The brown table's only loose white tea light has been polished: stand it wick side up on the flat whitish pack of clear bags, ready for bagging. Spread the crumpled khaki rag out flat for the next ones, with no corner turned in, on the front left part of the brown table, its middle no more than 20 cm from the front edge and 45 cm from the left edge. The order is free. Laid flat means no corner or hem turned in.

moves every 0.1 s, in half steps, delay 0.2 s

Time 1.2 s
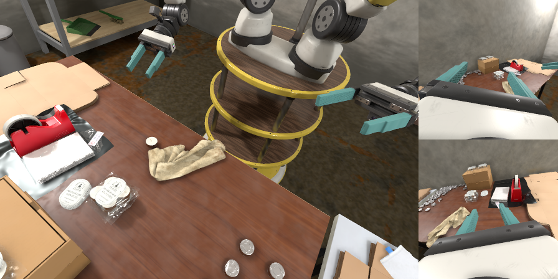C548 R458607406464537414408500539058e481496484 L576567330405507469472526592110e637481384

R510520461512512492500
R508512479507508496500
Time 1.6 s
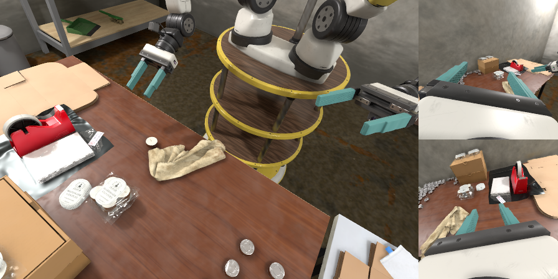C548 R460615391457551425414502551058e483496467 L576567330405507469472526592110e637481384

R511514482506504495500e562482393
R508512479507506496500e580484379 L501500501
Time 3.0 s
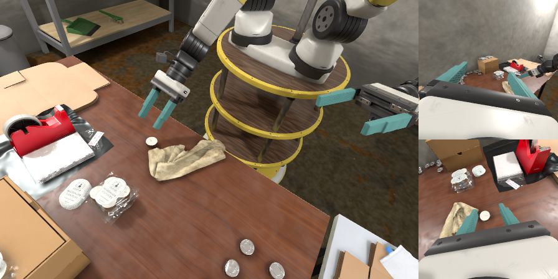C548 R471629370453571447426502567058e546504405 L576568330405507469472526592110e637481384

R506506495e514508495
Re501502499
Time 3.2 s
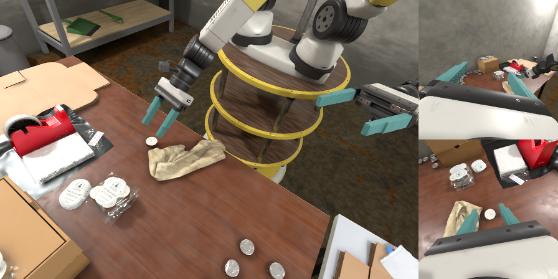C548 R474631366453574452429500570058e554507402 L576568330405507469472526592110e637481384

hold
hold
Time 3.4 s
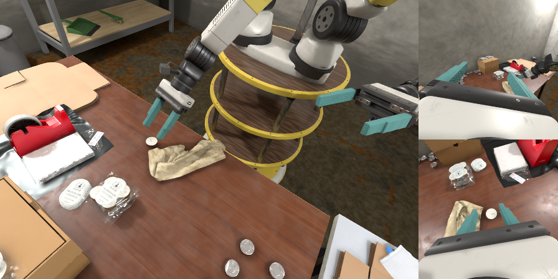C548 R474632366452574453429500571058e556508402 L576568330405507469472526592110e637481384

hold
R500498503
R500498506
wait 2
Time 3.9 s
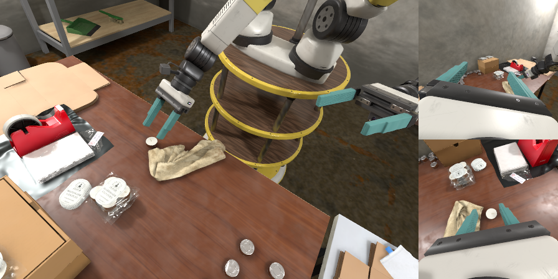C548 R474632366452574453429500571058e556508402 L576568330405507469472526592110e637481384

hold
R498510510500500500492e508520488
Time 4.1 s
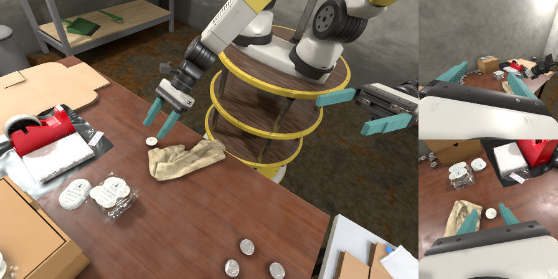C548 R474632366452574453429500571058e556508402 L576568330405507469472526592110e637481384

R496524514e517540477
R494534505e516556470
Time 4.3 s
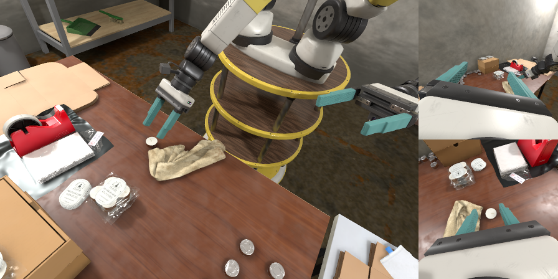C548 R474632366452574452429500571058e556508402 L576568330405507469472526592110e637481384

R490540495e514564468
R489538491e514562471
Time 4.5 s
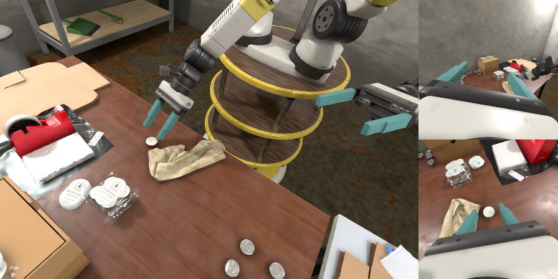C548 R473635368452574453429500571058e557512399 L576568330405507469472526592110e637481384

R490530492e515554478
R496516498e511532488
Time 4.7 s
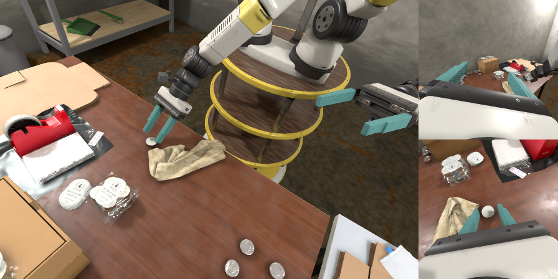C548 R472640367452574453429500571050e559519396 L576568330405507469472526592110e637481384

Re502512496
hold
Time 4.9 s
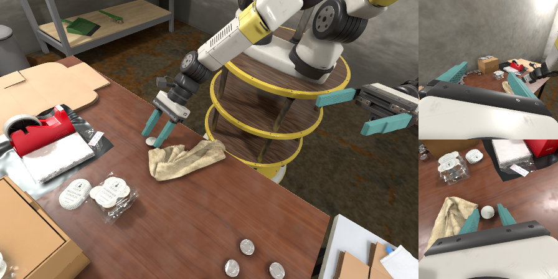C548 R472643366452574453429500571050e561525394 L576568330405507469472526592110e637481384

hold
R499498501500500500497
hold
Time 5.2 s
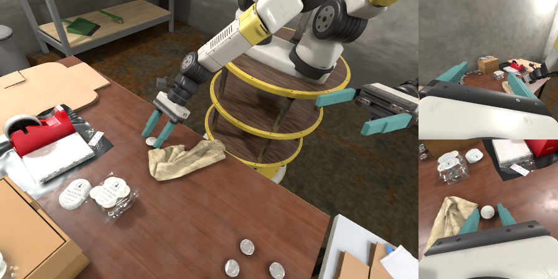C548 R472643366452574453429500571050e561526393 L576568330405507469472526592110e637481384

hold
R500500503499500499496
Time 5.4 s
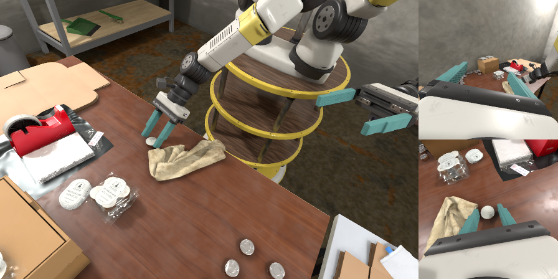C548 R471643366452574453429500571050e561526393 L576568330405507469472526592110e637481384

hold
R500498503500500500497
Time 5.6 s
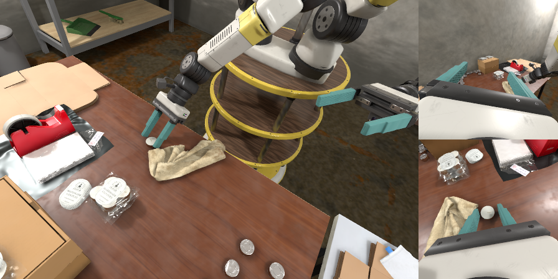C548 R471643365453574453429500571049e561526393 L576568330405507469472526592110e637481384

hold
R500498503500500500497
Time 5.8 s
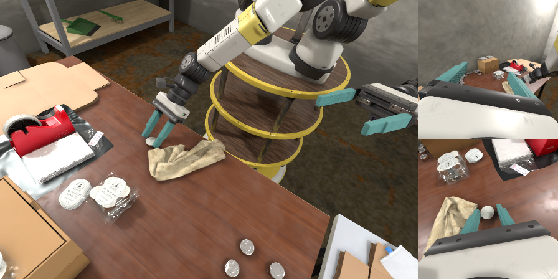C548 R471643366453574452429500571043e561526393 L576568330405507469472526592110e637481384

hold
R500500503500500500497
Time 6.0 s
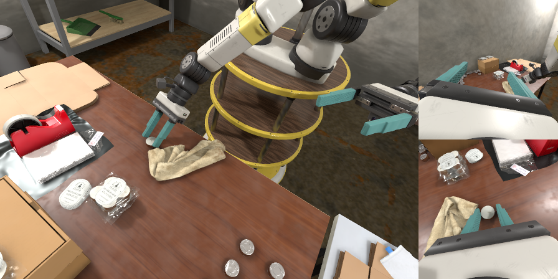C548 R471643366453574453429500571040e561526393 L576568330405507469472526592110e637481384

hold
R500498500500500500497
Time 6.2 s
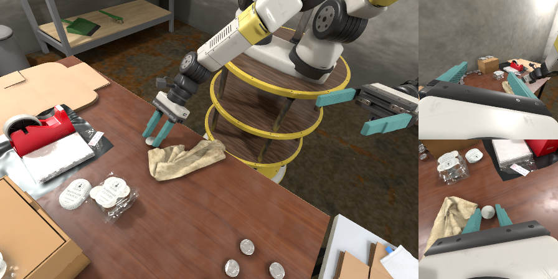C548 R471643366453574453429500571037e561526393 L576568330405507469472526592110e637481384

hold
R500498503
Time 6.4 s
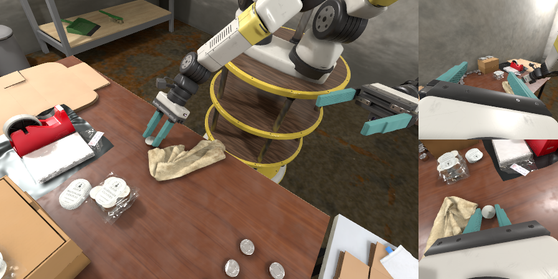C548 R471643366453574453429500571037e561526393 L576568330405507469472526592110e637481384

R497492503
R493480501
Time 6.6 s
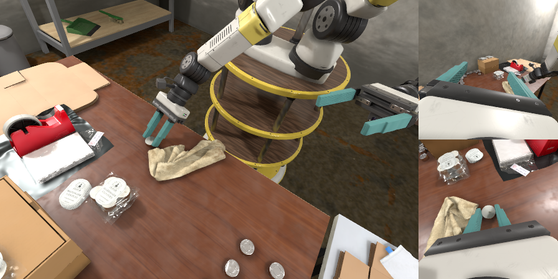C548 R471643365453574453429500571036e561526393 L576568330405507469472526592110e637481384

R487464498
R482446495
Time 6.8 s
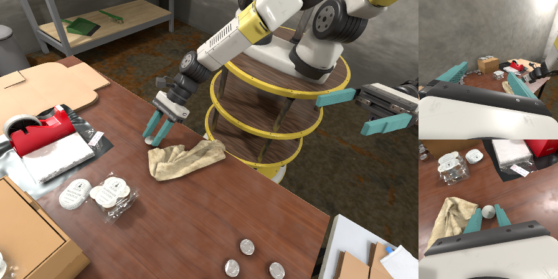C548 R471642365453574453429500571036e561525393 L576568330405507469472526592110e637481384

R482442495
R486456496e489464518
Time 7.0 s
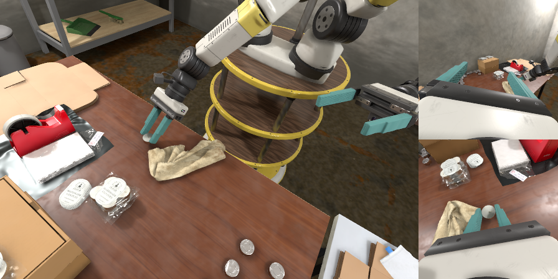C548 R469637365453574453429500571036e559521395 L576568330405507469472526592110e637481384

R492474500
hold
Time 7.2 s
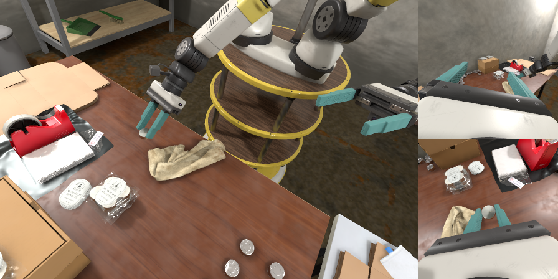C548 R468633364453574453429500571036e557515398 L576568330405507469472526592110e637481384

hold
hold
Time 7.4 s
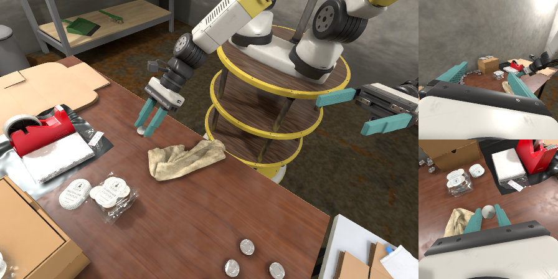C548 R467629364453574453429500571036e557513399 L576568330405507469472526592110e637481384

R483498496
R465496491
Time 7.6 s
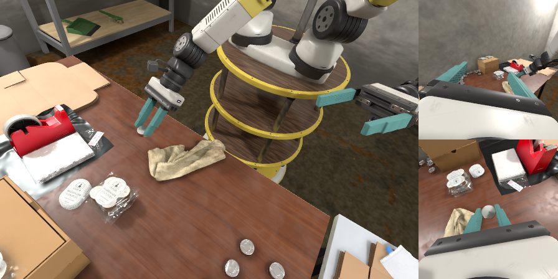C548 R467629364453574453429500571036e557512399 L576568330405507469472526592110e637481384

R437492484500502500500
R418490478
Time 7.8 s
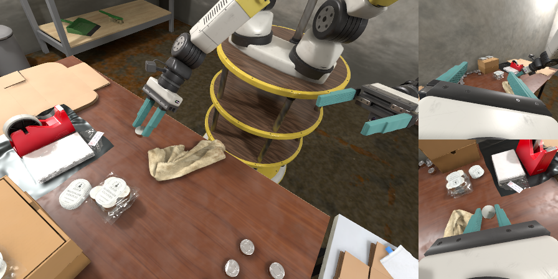C548 R464629363453574453429500571036e556512399 L576568330405507469472526592110e637481384

R406490474
R402488473497502500500
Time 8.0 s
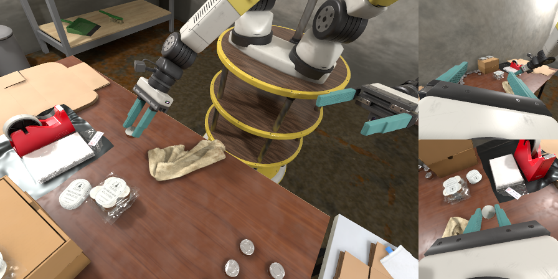C548 R456629361452575453430500571036e550512399 L576568330405507469472526592110e637481384

R402488473
R402490473500502500500
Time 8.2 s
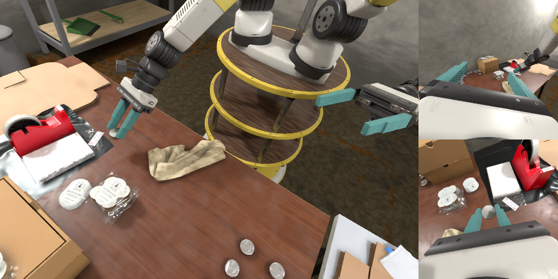C548 R449628358452575454430500571036e540512401 L576568330405507469472526592110e637481384

R402490473500502500500
R406492474e402520535
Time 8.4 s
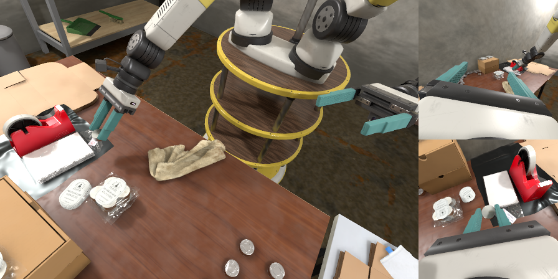C548 R438627355452574453431500572036e529513403 L576568330405507469472526592110e637481384

R425500479e421526529
R447510483499502501500e438530521
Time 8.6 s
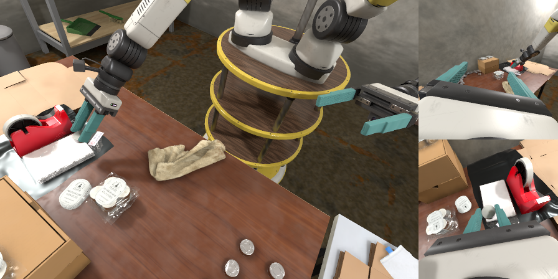C548 R424626350452575454431500573036e518514407 L576568330405507469472526592110e637481384

R467520487e457534509
R481528491e472538499
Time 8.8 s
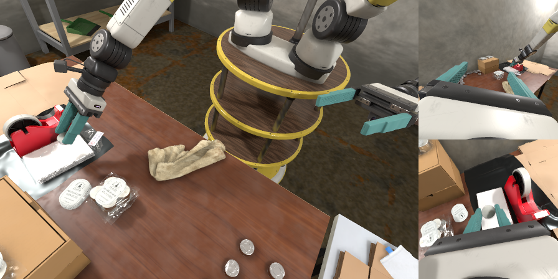C548 R416627348451574454431500573036e509516410 L576568330405507469472526592110e638481384

R488532492e483540491
R492534494e489540488
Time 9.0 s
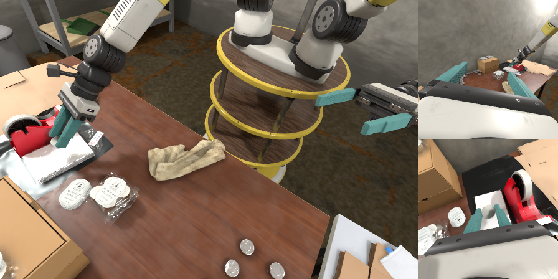C548 R413629347451574455432500573036e504519412 L576568330405507469472526592110e638481384

R493532495e491536490
R494526497e490532492
